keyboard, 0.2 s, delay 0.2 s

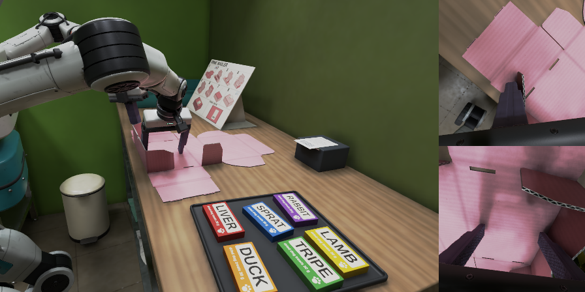R -164 339 786, -20 88 44, -91 0 -41, 104. L -281 321 923, 18 98 8, 95 -15 -27, 0. Base. Camera 358, 2 37 93, 100 -5 0

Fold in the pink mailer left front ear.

L> d12 f1 s28 e7 j2
